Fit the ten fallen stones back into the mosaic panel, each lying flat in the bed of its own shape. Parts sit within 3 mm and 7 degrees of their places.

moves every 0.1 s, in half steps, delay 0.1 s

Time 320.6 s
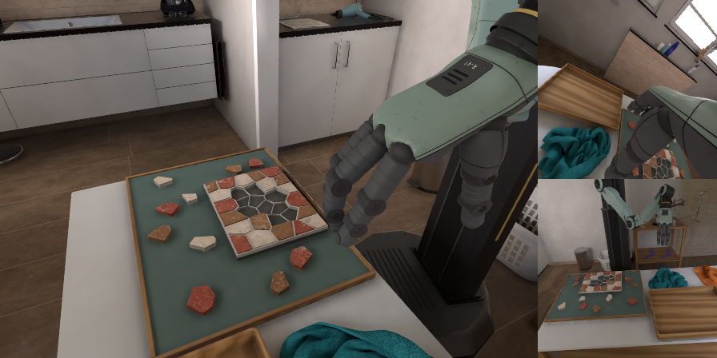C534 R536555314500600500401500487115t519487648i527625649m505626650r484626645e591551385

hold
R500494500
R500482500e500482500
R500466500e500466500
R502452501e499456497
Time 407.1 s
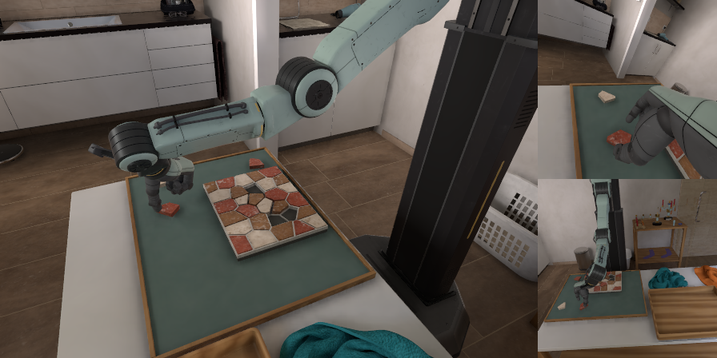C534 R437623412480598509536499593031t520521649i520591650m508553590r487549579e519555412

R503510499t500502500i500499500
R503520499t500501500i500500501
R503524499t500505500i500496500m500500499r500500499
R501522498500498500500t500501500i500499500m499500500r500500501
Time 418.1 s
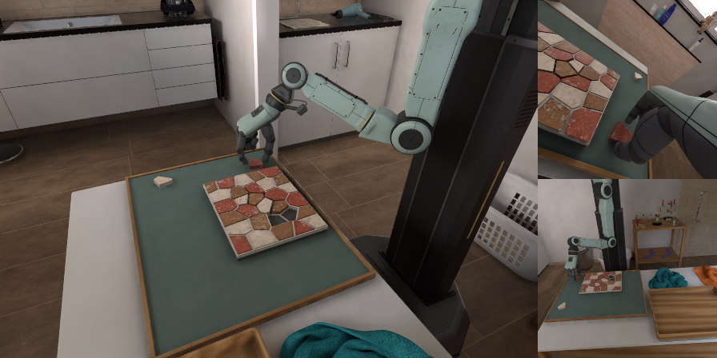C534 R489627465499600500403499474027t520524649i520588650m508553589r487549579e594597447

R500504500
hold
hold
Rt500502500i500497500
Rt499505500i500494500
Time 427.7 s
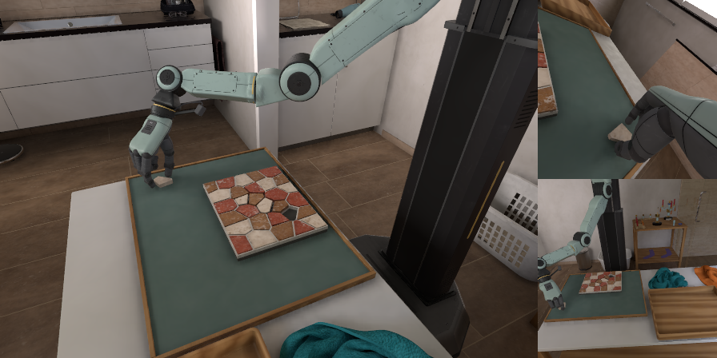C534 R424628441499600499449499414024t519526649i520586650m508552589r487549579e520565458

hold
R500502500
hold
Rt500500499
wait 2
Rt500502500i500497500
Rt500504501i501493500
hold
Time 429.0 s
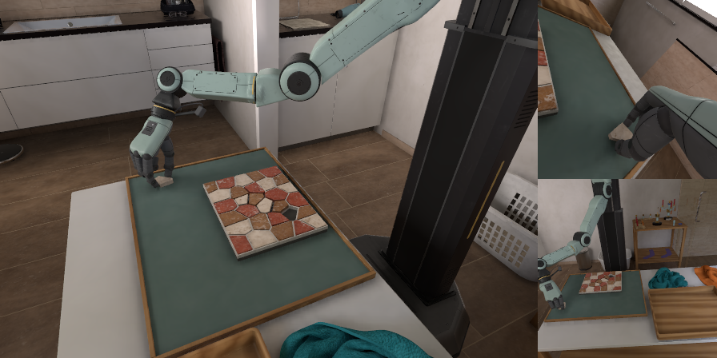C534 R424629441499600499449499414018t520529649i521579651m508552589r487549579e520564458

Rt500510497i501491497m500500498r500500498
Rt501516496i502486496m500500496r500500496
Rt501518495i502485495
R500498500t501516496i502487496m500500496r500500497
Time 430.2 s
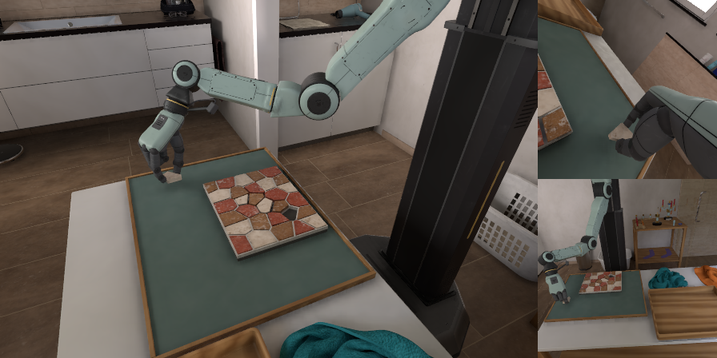C534 R433623437499600499436498423015t519531649i521577650m508553578r487550569e534577454

R564496475498530499500t502515496i503484495r500501499
R571496469499534497500t502516496
R581496466501538498500
R590496461501542498500
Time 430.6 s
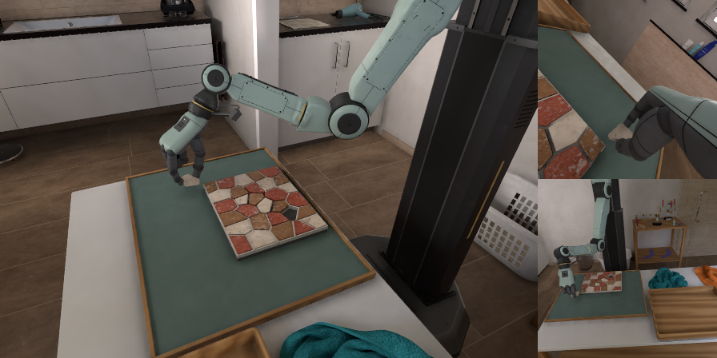C534 R448622431498600499419498441015t519531649i521576650m508554576r487551567e553588449

R600496457500548500500
R604496456500550500500
R604496456501550498500
R597498458499548497500
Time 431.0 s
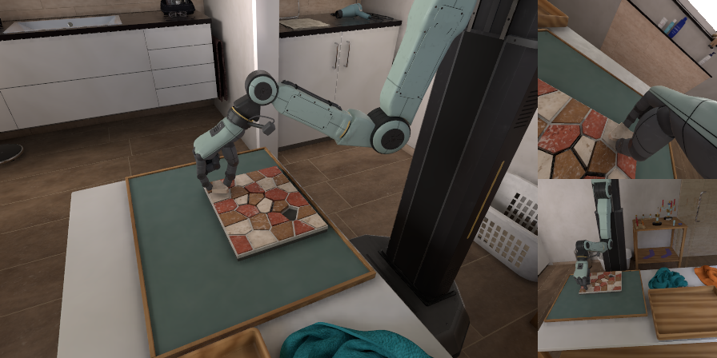C534 R470621422498600500404498474015t519531649i521576650m508554576r487551567e579596445

R592500460499544497500
R587502462501540498500
R582504463501540498500
R580504464499540497500
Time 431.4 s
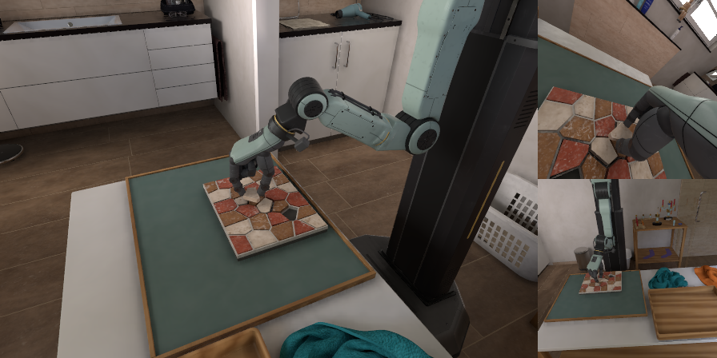C534 R489620415498600500400498505015t519531649i521576650m508554576r487551567e596597447

R576506467499536497500
R569510470501532498500
R553512476502526496500
R530510484500516496500
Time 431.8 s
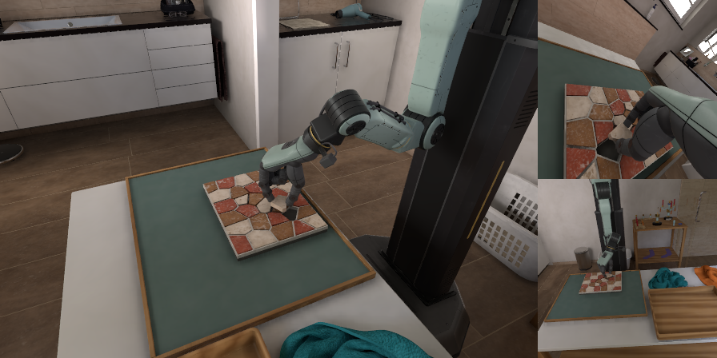C534 R508621407497600500407497536015t519531649i521576650m508554576r487551567e601597452

R515510491
Rt502514497i501486496
R501502498501500498500t502510498i501491498
Rt502507498i501493498
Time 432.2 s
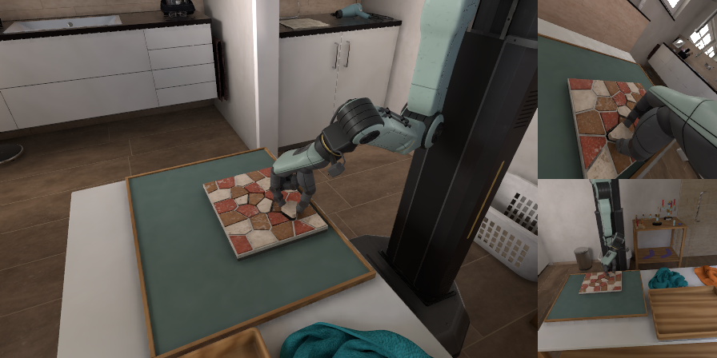C534 R513623405498600500410498543015t520531649i521576650m508554576r487551567e600597452

Rt501507498
Rm500500501
Rr500500501
hold
hold
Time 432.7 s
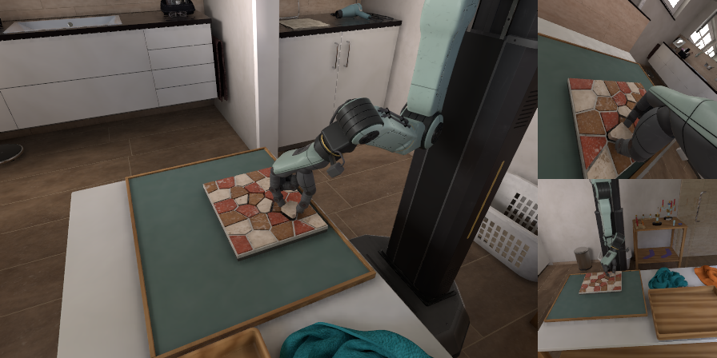C534 R513623405498600500410498543015t520530649i521577650m508554576r487551568e600597452

hold
R500502500
R501504503501502498500
R501506503
R500504500
R500502500
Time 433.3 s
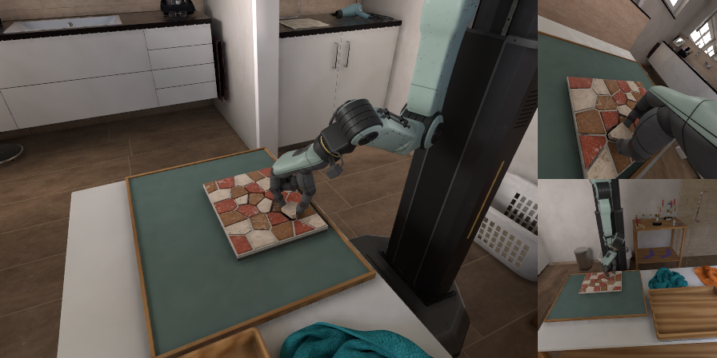C534 R513624405499600501410499544015t520530649i521577650m508554576r487551568e600597452

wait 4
Rt500504499i501496499
Rt499500500i500499500
Rt500499500i500501500
hold
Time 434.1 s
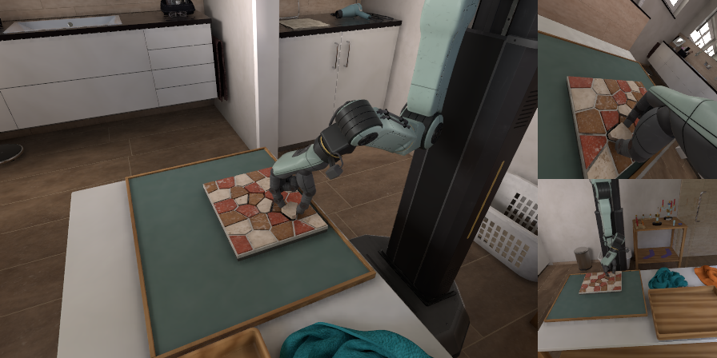C534 R513624405499600501410499544016t520530649i521577650m508554576r487551568e600597452

Rt501499500i500501500
Ri500502500
Rt500496500i499504500
Rt500496500i499505500
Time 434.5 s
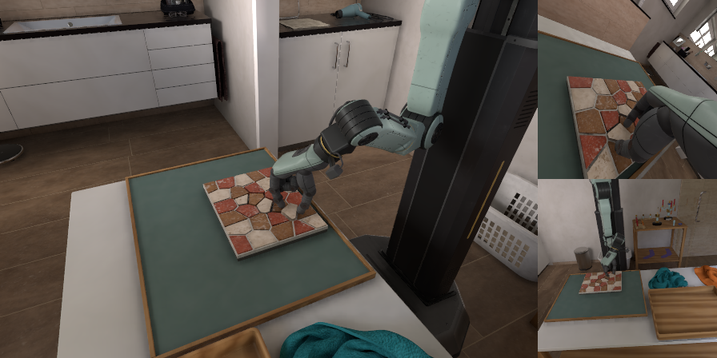C534 R513624405499600501410499544018t520529649i521578650m508554577r487551568e600597452

Rt500496500
hold
hold
hold
R500486500
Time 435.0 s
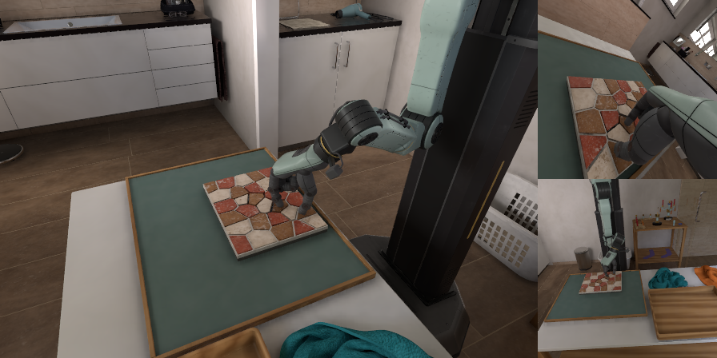C534 R513624405499600501410499544024t520525648i520582650m508554577r487551568e600597452

R500466500
R500442506500494500500t500502500i500501500m500499505r500498505
R500428515500488500500t500503500m500498508r500497507
R502438531500480500500t499504500m500499509r500498508
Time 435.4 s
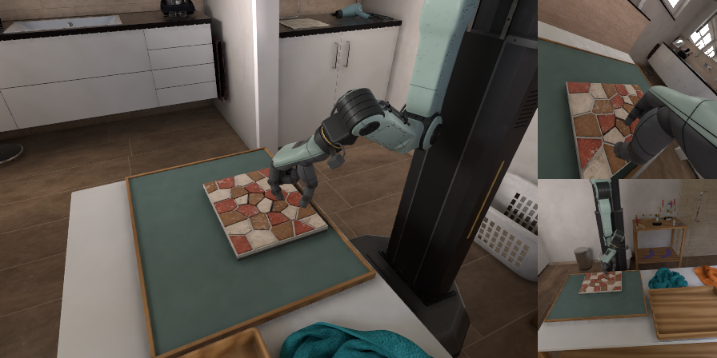C534 R513616406499600501409499542024t520525649i520583650m508553578r487551570e598597450

R504458543500474500500r500499506
R504478538500480500500m500501504
R502492522500488500500m500500503r500500502
R499498508
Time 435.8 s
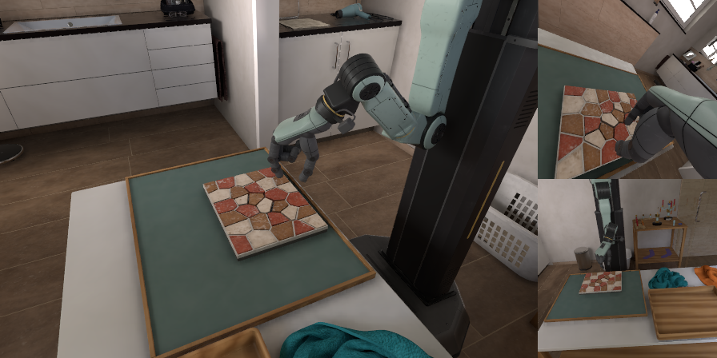C534 R513606413499600500404499527021t519528649i520584650m508552587r487548578e602597452

R499500502m500500502
hold
hold
hold
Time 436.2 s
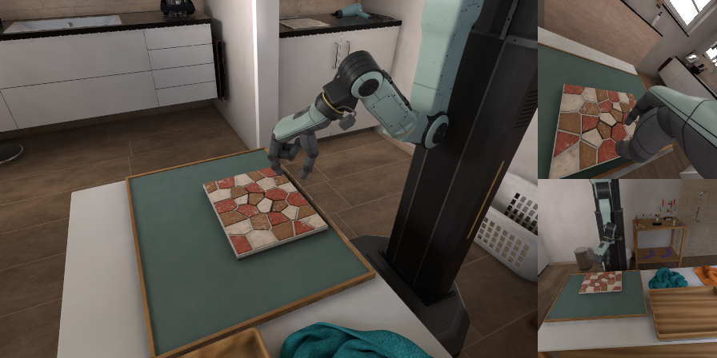C534 R513606414499600500403499525020t519528649i520584650m508552590r487548579e603597452

hold
hold
hold
hold
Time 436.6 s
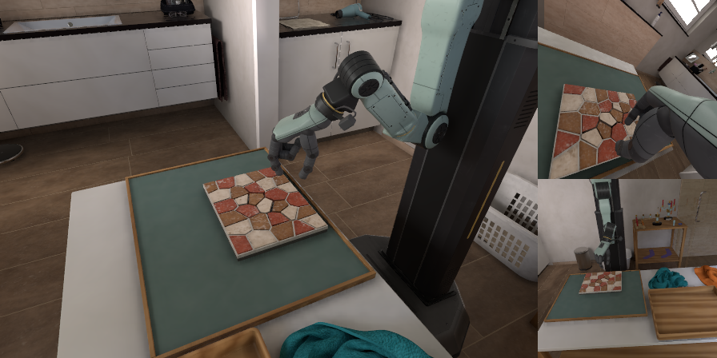C534 R513606414499600500403499525020t519528649i520584650m508552590r487548579e603597452

hold
hold
hold
hold
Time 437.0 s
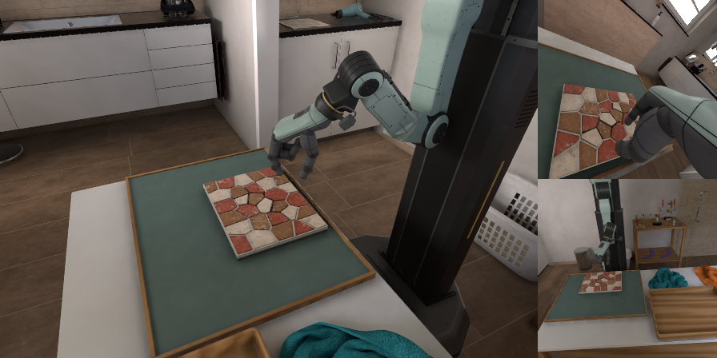C534 R513606414499600500403499525020t519528649i520584650m508552590r487548579e603597452

done
